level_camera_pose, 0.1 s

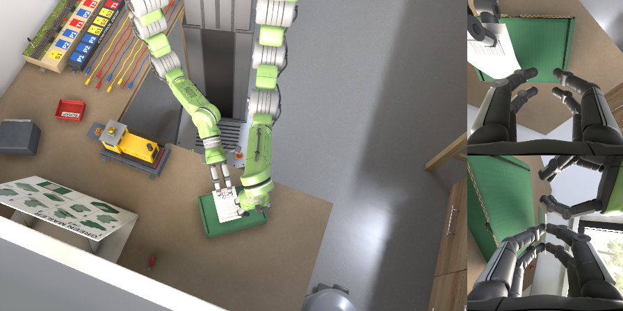R -10 1311 413, 24 37 -90, 10 -93 -36, 0, tips 18 -4 146, 18 7 146, -18 6 146, -18 -6 146. L 84 1327 361, 0 100 -1, 97 0 25, 23, tips 18 20 147, 18 -20 147, -18 -20 146, -18 20 147. Base. Camera 2281, 2 92 38, 100 -2 0
R498828353524537410510407464000t500500500i500500500m500500500r500500500 L521832340500600499597500525023t500500500i500500500m500500500r500500500 B500500500

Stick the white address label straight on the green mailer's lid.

R498829353524538411509407463000t500509496i500482491m500483491r500510496 L521832340500600499597500525024
